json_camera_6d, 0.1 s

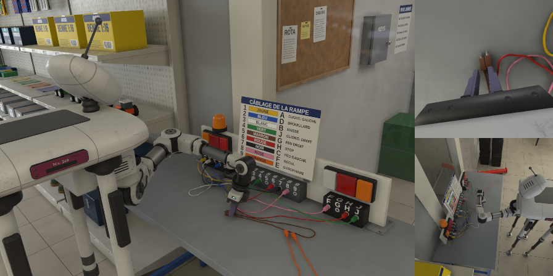R 103 301 1402, -18 88 44, 40 -35 85, 20. Base. Camera 800, -6 -94 -35
{"arm": {"position": [0.103, 0.301, 1.402], "rotation": [-0.897, -0.330, 0.292, 0.403, -0.346, 0.847], "gripper": 0.020}, "base": [0.000, 0.000, 0.000]}

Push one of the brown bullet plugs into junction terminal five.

{"arm": {"position": [0.093, 0.304, 1.409], "rotation": [-0.897, -0.334, 0.289, 0.401, -0.339, 0.851], "gripper": 0.020}, "base": [0.000, 0.000, 0.000]}
